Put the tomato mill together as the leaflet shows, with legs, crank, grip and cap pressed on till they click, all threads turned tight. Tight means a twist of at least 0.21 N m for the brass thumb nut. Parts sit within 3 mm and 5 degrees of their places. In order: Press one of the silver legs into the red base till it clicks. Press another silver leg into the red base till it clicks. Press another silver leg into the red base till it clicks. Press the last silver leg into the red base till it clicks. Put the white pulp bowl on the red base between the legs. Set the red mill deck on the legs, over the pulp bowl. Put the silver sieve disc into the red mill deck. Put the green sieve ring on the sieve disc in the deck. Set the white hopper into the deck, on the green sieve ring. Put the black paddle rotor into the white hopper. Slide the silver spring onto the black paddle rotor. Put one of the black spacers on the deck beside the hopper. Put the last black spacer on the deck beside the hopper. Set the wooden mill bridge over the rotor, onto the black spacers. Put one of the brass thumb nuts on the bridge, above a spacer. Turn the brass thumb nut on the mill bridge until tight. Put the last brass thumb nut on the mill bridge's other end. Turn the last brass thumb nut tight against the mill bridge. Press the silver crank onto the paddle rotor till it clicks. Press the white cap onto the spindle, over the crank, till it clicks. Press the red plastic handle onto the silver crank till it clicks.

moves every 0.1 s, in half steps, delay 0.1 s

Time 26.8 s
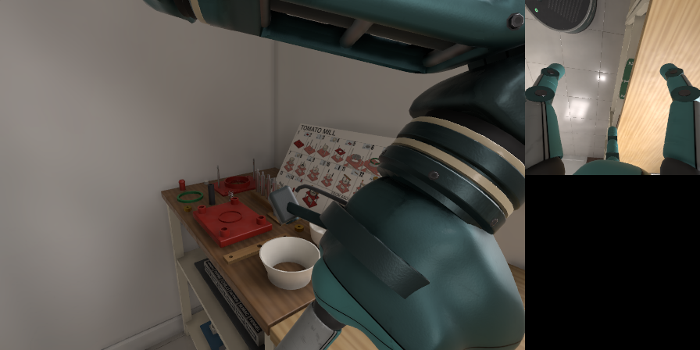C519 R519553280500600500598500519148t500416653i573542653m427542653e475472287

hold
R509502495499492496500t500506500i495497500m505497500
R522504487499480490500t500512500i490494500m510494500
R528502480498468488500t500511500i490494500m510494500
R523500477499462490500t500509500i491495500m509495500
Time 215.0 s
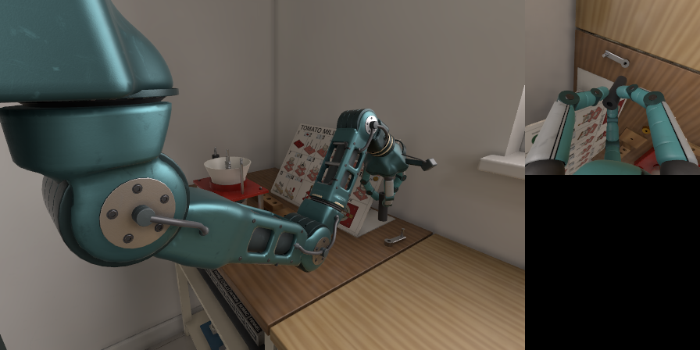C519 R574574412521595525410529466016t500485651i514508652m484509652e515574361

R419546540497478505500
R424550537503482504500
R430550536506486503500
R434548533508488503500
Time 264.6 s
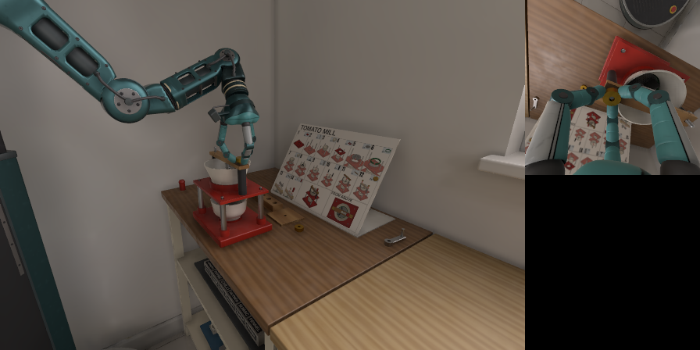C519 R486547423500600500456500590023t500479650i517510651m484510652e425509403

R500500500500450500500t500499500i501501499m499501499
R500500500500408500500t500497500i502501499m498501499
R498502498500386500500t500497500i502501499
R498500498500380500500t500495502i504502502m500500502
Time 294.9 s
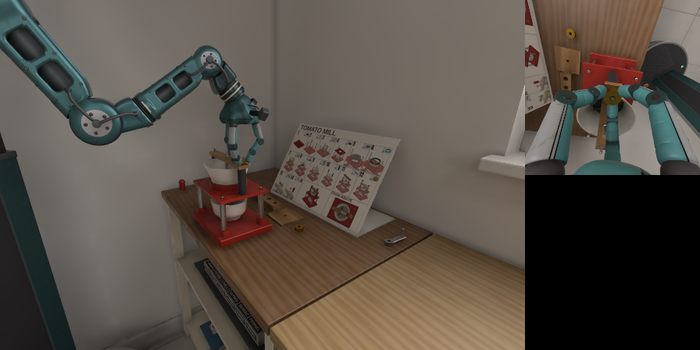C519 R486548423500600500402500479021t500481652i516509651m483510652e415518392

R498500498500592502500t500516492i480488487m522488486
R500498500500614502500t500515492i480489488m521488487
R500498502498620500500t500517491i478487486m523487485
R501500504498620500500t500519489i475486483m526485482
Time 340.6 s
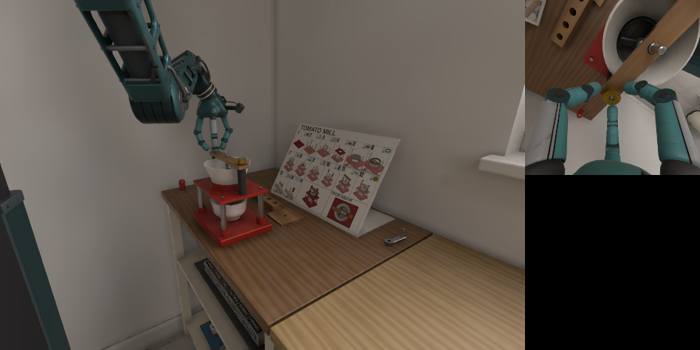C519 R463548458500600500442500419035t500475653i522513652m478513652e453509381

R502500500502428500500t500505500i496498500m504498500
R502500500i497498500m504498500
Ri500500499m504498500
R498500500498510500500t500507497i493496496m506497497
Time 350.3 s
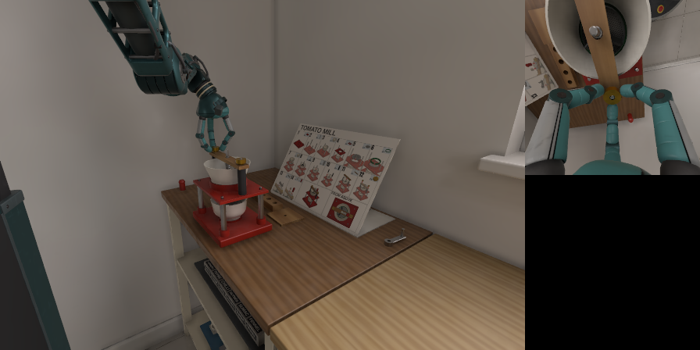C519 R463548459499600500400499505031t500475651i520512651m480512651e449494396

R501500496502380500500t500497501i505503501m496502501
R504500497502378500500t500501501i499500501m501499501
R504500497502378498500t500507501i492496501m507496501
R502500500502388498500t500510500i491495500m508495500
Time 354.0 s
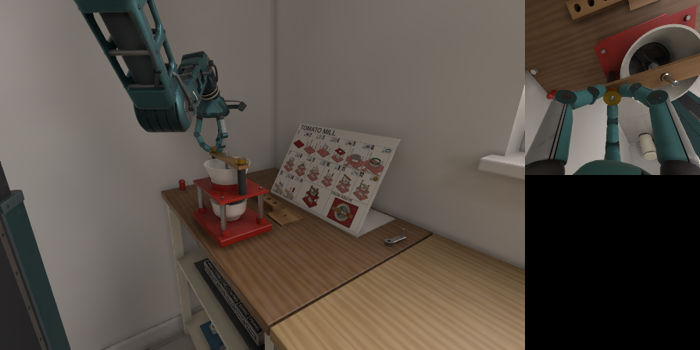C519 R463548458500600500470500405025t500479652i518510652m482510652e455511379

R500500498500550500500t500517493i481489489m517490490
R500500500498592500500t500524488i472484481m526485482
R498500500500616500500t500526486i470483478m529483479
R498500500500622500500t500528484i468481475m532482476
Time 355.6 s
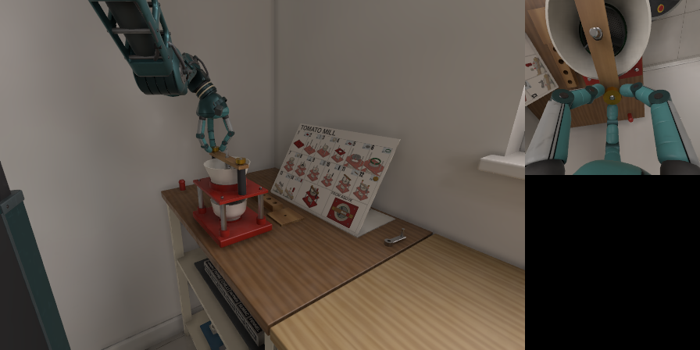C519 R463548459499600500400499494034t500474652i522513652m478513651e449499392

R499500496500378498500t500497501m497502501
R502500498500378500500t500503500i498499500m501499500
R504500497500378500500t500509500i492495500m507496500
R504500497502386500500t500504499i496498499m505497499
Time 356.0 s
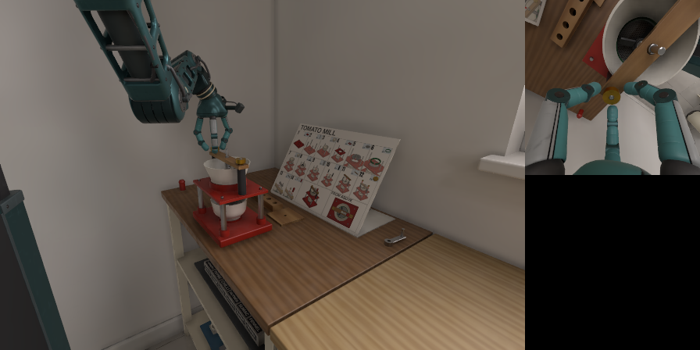C519 R463548458500600499442499419035t500474652i523513652m478513652e453509381

R502500500502428500500t500515494i482489491m519489491
Rt500503500i498499500m502499500
Rt500497501i503502502m497502501
R500500500500510500500t500510495i488493494m515492492
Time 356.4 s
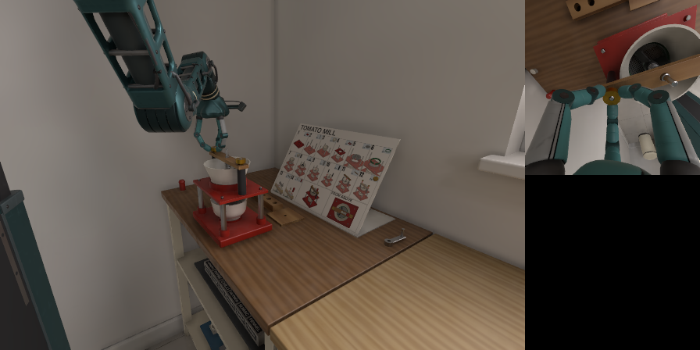C519 R463548458500600500470500405024t500479652i517510651m483510651e455511379

R500502498498550500500t500525486i471483479m531482478
R500500500498592500500t500534478i462478466m539477465
R498498500500616500500t500532480i464479468m538478466
R498498500500622500500
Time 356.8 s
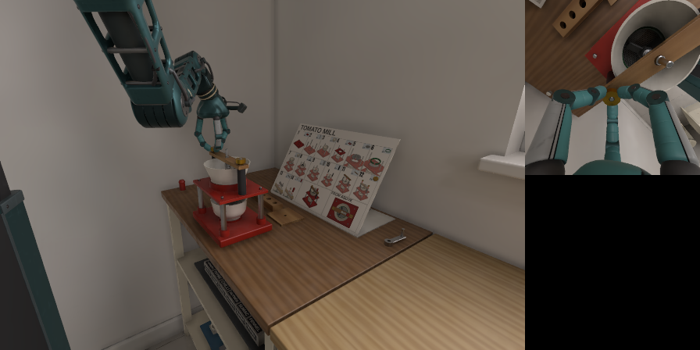C519 R463548458499600499432499427019t500482650i515508650m484509650e453509381

R498498500500622500500
R498498502500622498500
R498498502500622498500
R500498502500612500500t500523487i471484479m531482477
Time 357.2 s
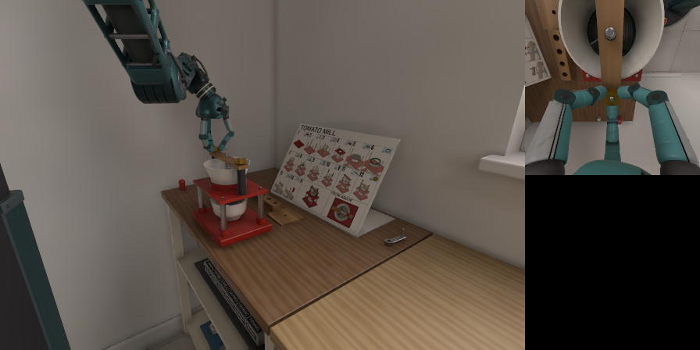C519 R463548458500600501400500508019t500482650i515508650m484509650e449499392

R502496502498572500500t500508496i489494494m512493494
Rt500499500i500500501m500500501
Rt500499500i501500500m499500500
R502498500500490502500t500499500m499501500
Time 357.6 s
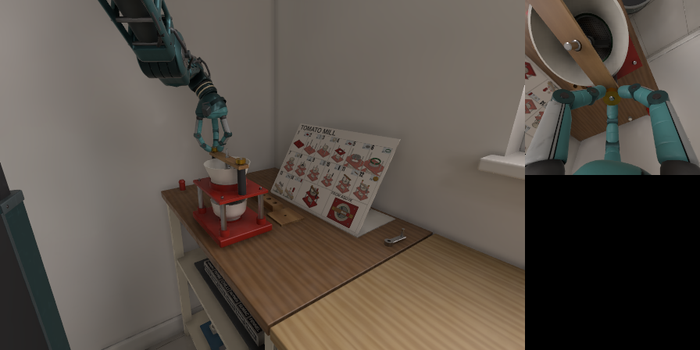C519 R463548458500600500413500549024t500479651i517510651m482510651e450486401

R500500500500450502500t500499499i501500499m499501499
R500502500500408500500t500495500i504502500m496502500
R500502498500386500500t500493501i507504501m494503501
R500500498502380500500i507504501
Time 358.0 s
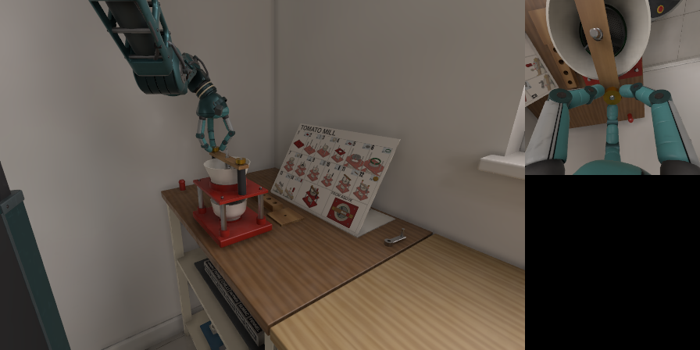C519 R463548459499600500400499494032t500475651i520512651m479512651e449498392

R501500496502378500500m496502501
R501500496500378498500t500500501i499499501m501499501
R502500498500378498500t500507501i493496501m507496501
R502500500502388500500t500510501i491495501m510494501
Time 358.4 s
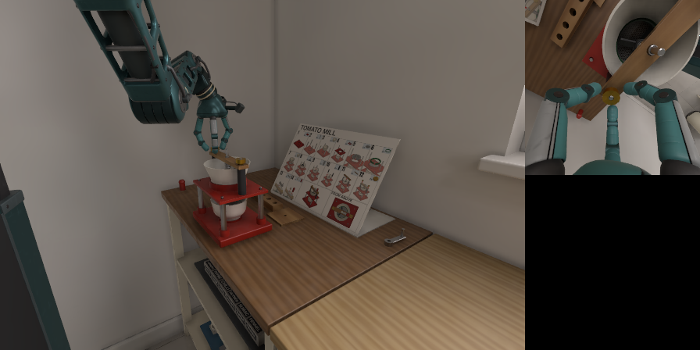C519 R463548458500600500433500425038t500472652i524514652m477513652e452508383

R502500500502430500500t500510500i494497500m505497500
R502500500500474500500t500500499i495497500m505497500
Rt500507496i491495495m511494494
R500500498500506500500t500521489i475486484m528484482
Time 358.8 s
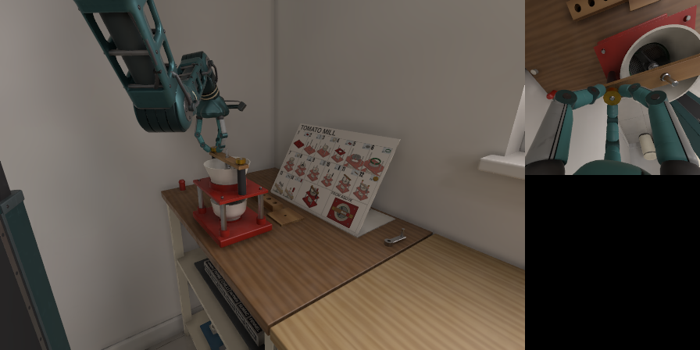C519 R463548458500600500470500405023t500479652i516509653m483510654e455511379

R500502498500534500500t500531482i465480471m538478468
R500502498500562500500t500526486i470483478m532481475
R500502498500576500500t500526485i469482476m534480473
R498502500500580500500t500529482i466481472m538478468
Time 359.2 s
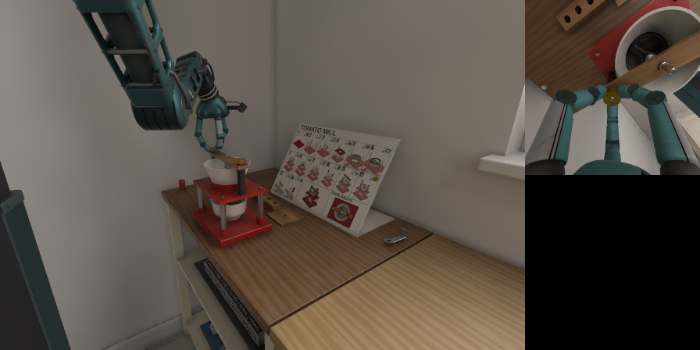C519 R463548458500600500443500418020t500481651i515509651m484509653e454510380

R498502500500582500500t500532479i463479467m541476463
R498502502500582500500t500533478i462478465m542476460
R498500502498582500500m542476461
R498500502498582500500
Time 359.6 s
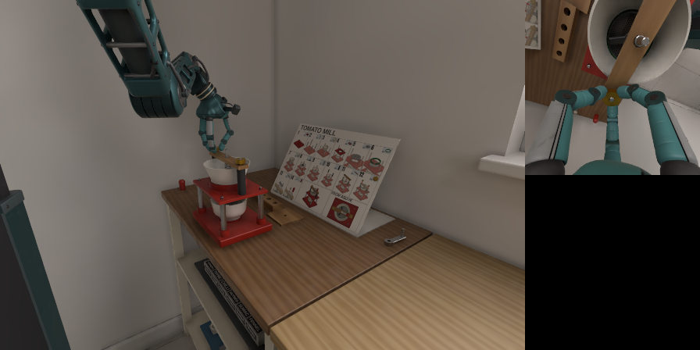C519 R463548458499600500405499469019t500482651i514508651m483510652e450503388

R499500504500584498500
R499500504500584498500
R499500504500584500500
R501500506500580500500i463480466m543475460
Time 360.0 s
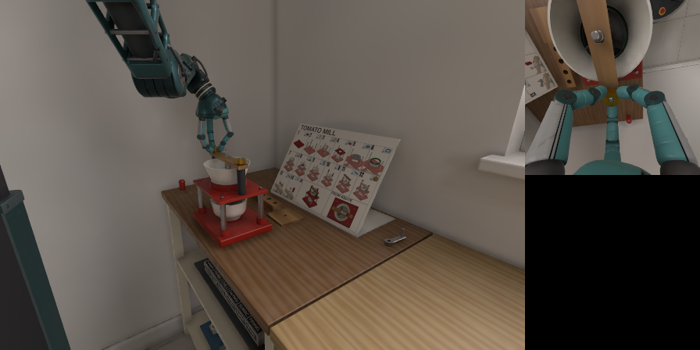C519 R462548458500600501404499527019t500480651i513508651m485509652e449493397

R504500501498552500500
R506500497498522500500t500536477i464480467m539477462
hold
Ri464480468m538477463
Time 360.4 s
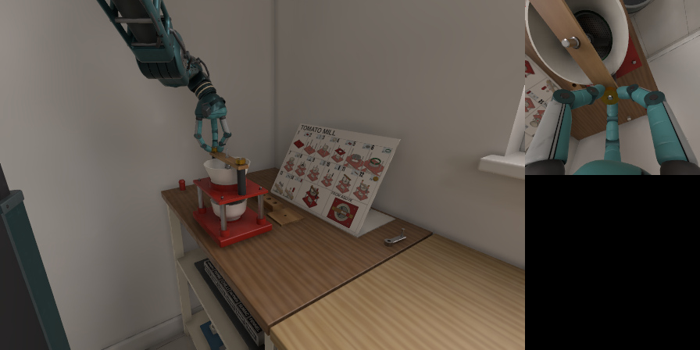C519 R462548459501600500412500547018t500479652i513508650m486508652e450486401

Rt500528484i471484478m531481474
R506498497t500510496i489494494m512493493
Rt500499500i500500501m500500501
R506498497500502502500t500499500i501500500m499500500
R504498497500494502500t500498500i501500500m499501500
R504500497500460502500t500498500i501500499m499500499
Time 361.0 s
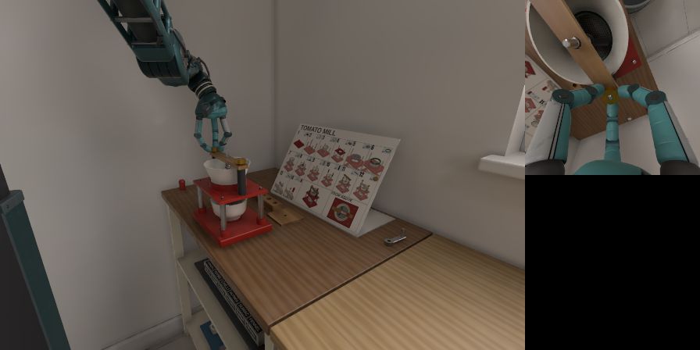C519 R463548459500600500412500547024t500477652i516509652m483510653e450487400

R502500500500422500500t500495500i505503499m495503499
R502500498500402500500t500494500i508505499m490506499
R502500498500396500500t500496500i509505500m491505500
R502500498500396500500i506503501m495503500
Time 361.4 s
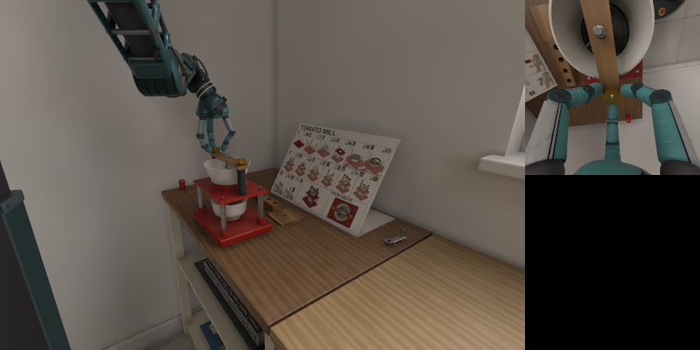C519 R463548459500600500400500503034t500472652i521512651m479512652e449497393

R500500498500396500500t500502500i499500501m502499500
R500500498500398500500t500508500i492496501m509495500
R502500498502404500500t500511500i491495500m510494500
R502500500502440500500i493496500m506496500
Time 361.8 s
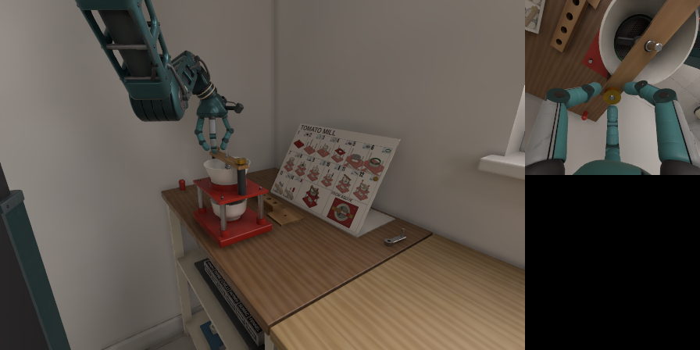C519 R463548458500600500432499426033t500475652i522513653m479512652e453509381

Rt500509497i488493495m511493495
Rt500520489i475485483m526485482
R500502498500506500500t500524485i470482477m531482476
R500502498500530500500t500523486i471483478m530483478
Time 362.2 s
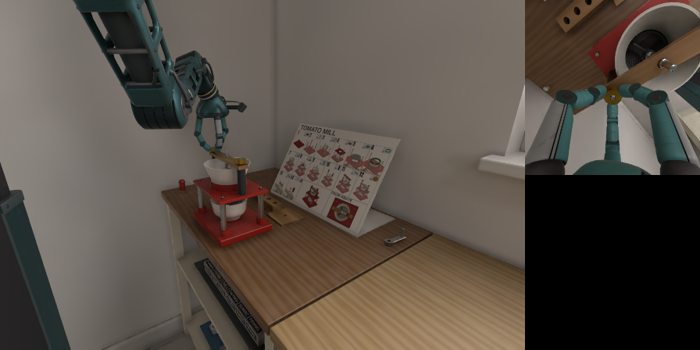C519 R463548458500600500446500416020t500482651i517510651m484509651e453510380

R500502498500554500500t500523486i469482477m530483477
R500500498500568500500
R500500498500568500500t500526484i465480472m533481474
R500500498500544500500t500528481i462478467m537479468
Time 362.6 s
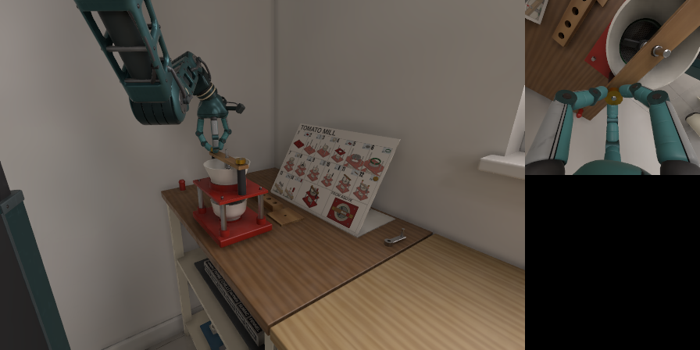C519 R463548459500600500423500437020t500483650i517510651m484509651e451507383

R496500501500518500500t500529480i463479466m540477464
R496500503i464480468m540477465
Ri464480468
R496500503500508500500
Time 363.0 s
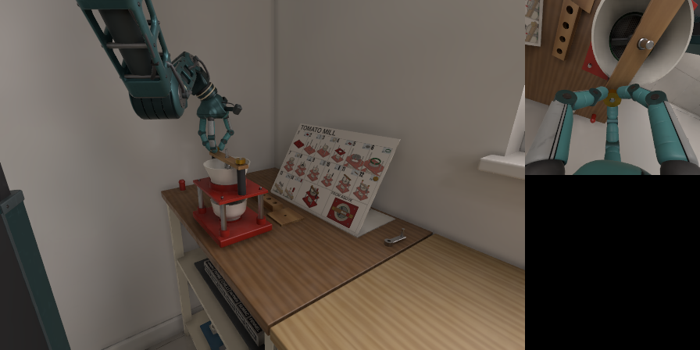C519 R464548458500600500412500452019t500484650i514508650m482510651e451506385

R496500503500534500500
R494500503500560500500
R494500503500572500500t500528482i464481468
R496500503500572498500t500528481i463481468
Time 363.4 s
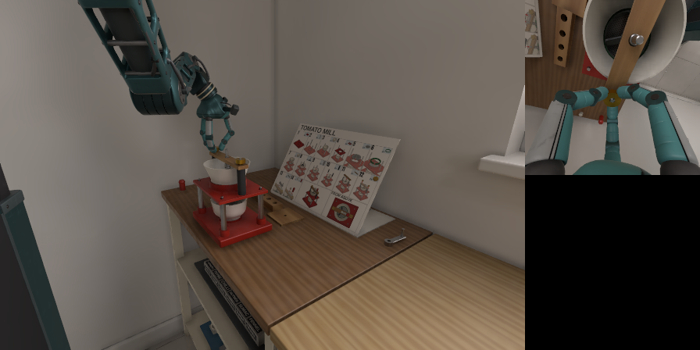C519 R463548458499600501403500476019t500484650i514508650m482510651e450501390

R499500504498548498500i463481468m540477464
R504500501498522498500t500533479i465482470m537479467
Ri465482470m535480468
Rt500535478i465481470
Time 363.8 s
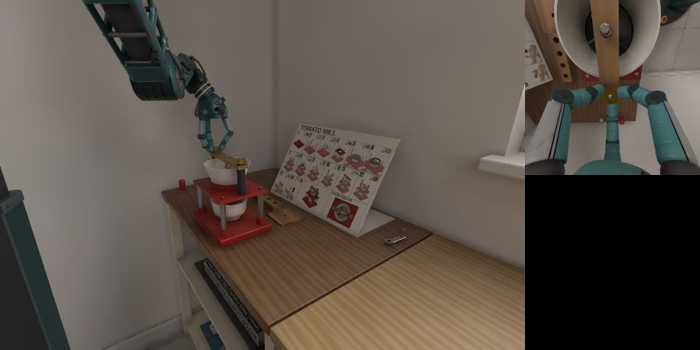C519 R462548459501600500400501502019t500478651i514508650m487508650e449497393

Rt500527485i472485479m528483478
Rt500510496i489494494m511494494
Rt500499500i500500501m500500501
Rt500499500i501500500m499500500
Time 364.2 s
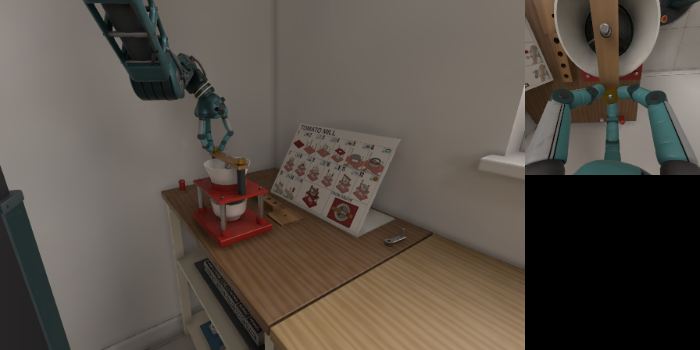C519 R462548458501600500400501502020t500478651i514508650m486508651e449497393

R506502499500504502500t500498500i501501500m499500500
Rt500498500i501501499m500500499
Rt500494500i506503500m495503499
Rt500493501i510506501m490506500
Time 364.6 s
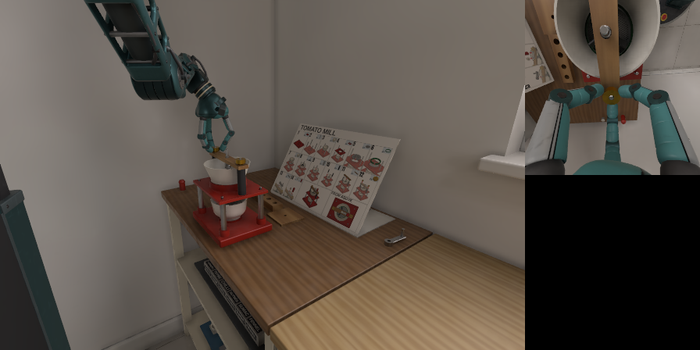C519 R463548458500600501400500503026t500476652i517510651m483510652e449497393

Rt500495500i510506501m489507500
Rt500498500i506503501m493504501
Rt500499500m498501501
hold
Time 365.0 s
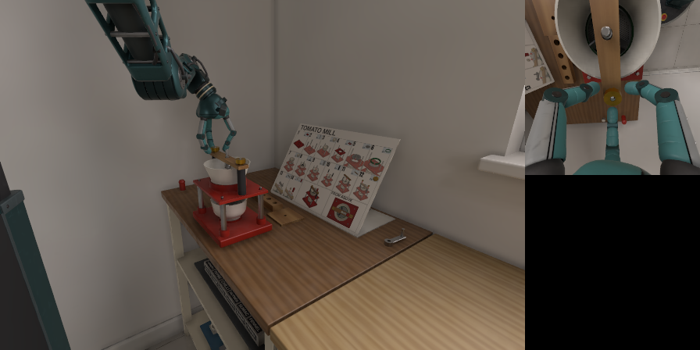C519 R463548458500600500400500504046t500469652i527516652m472516652e449497393

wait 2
R500498500
R500486498
R502472498
R509458495
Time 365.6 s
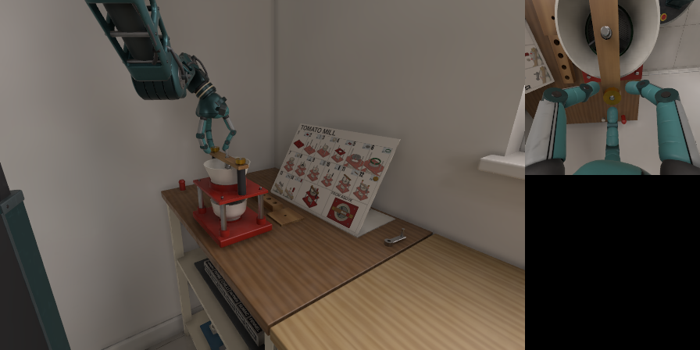C519 R463546458500600500400500504046t500469652i527516652m473516652e449497393

R525452490500502500500
R556462478500506500500
R584478466500510500500t500499500
R599486460500510500500t500503500i495497499m505497499
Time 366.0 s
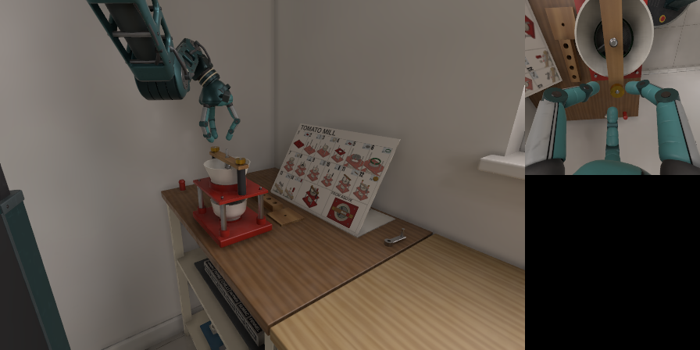C519 R471538455500600501400500507046t500469652i527516652m473516652e455499392

R601486460500510500500t500500501i500500501m501500500
R601486460500510500500t500505499i494496498m507496498
R599486458500510498500t500499500i502501500m498501500
R599486460500510498500i502501500
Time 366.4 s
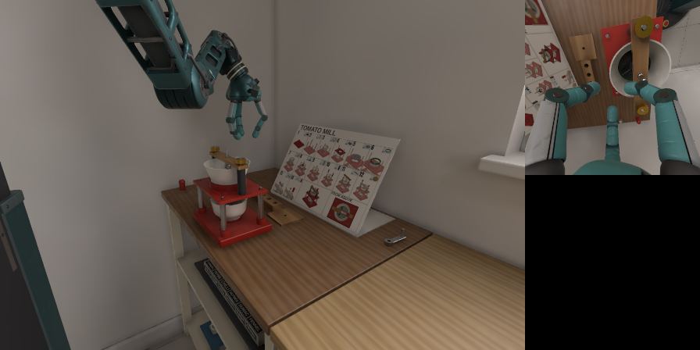C519 R490535447500600501401499513041t500470652i525514652m476514652e463502389

R601486460500512498500i503502501m496502501
R601486460502512500500
R601486460502510500500
R601486458500510498500t500504499i495497499m505497499
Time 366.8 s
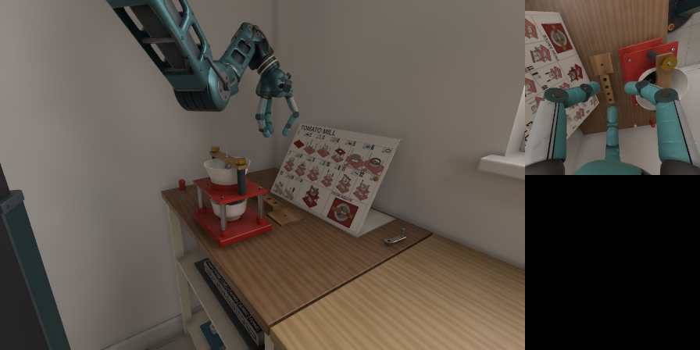C519 R514532438500600502403500522044t500469652i526515652m474515652e477502384

R601486460500510498500t500499500i500500501m500500501
R599484460502510500500t500500501m499500500
R599486460502510500500t500499501i502501501
R601486460500510498500
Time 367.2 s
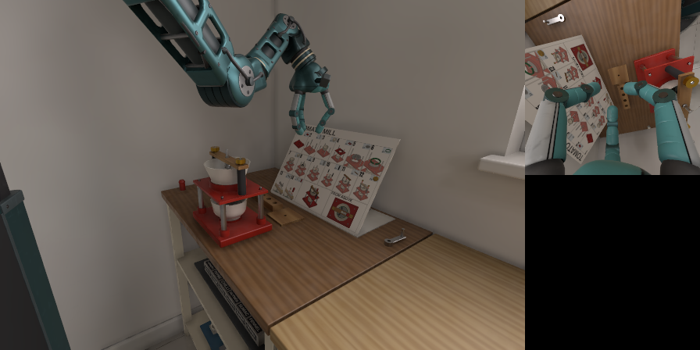C519 R533529430500600502404500528042t500470652i525514653m475515652e485500382

R601486460500512498500
R601484458500512500500
R599484458502510500500
R599486460502510498500
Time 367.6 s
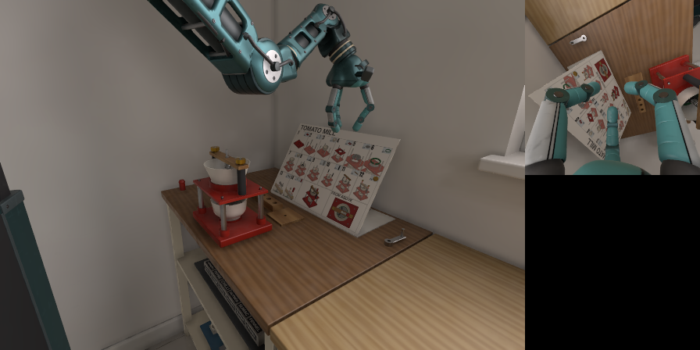C519 R557526420500600502407499537043t500470653i526515653m474515652e501491379

R599486460502510498500
R594486463502510498500
R584488466500510498500t500501500m501499501
R561490475
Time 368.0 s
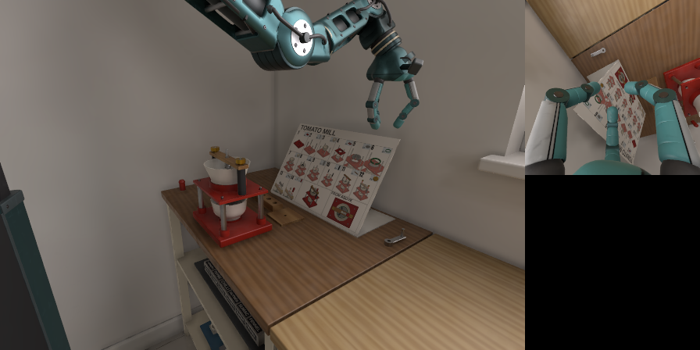C519 R575523412501600503410499543043t500470653i526515653m474515652e510483377

R536492485500504500500
R515496494
hold
hold
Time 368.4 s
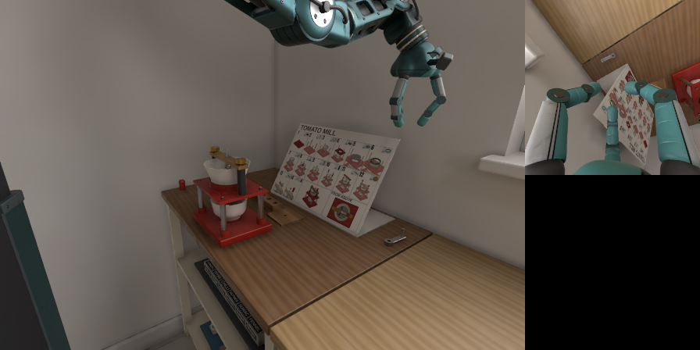C519 R585522408501600503411499546042t500471653i526515653m475515653e517474375

R500502500
R500506500
R500512500e498518498
R500522500e498528500
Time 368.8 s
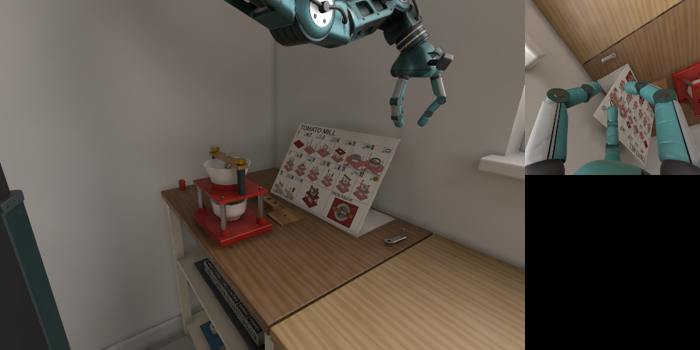C519 R585523408501600503411500546042t500471653i526515653m475515653e516476375

R500530500e500534500
R500534502e500536500
R500544500e498546498
R500554500e498552498
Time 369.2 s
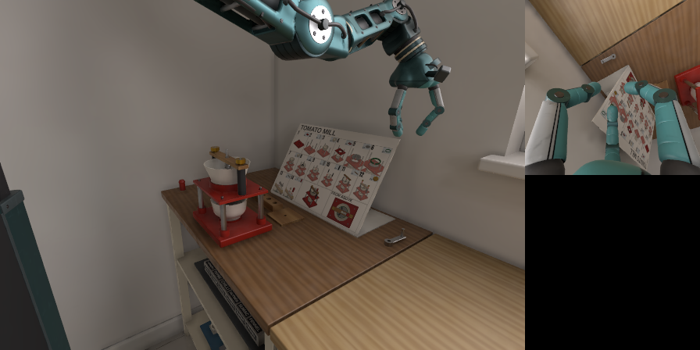C519 R585530409501600503411500546042t500471653i526515653m475515653e516484375

R500560500e498552498
R500556500e498550498
R500550500e498550498
R500544500e500548498
